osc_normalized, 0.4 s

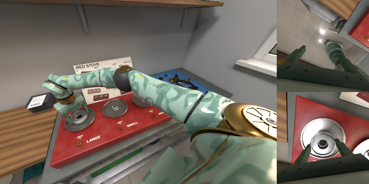R 575 -5 105, 0 1 -100, 22 -98 -1, 79. L 358 354 294, 0 0 -100, 0 -100 0, 110. Base. Head -41 40. Camera 128 -55 532, 58 -50 -64, -65 -76 0

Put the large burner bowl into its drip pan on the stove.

[0.001, -0.001, -0.072, 0.000, 0.000, 0.000, -0.26, 0.000, 0.000, 0.000, 0.000, 0.000, 0.000, -1.00, 0.000, 0.000, 0.000, 0.000, 0.000]
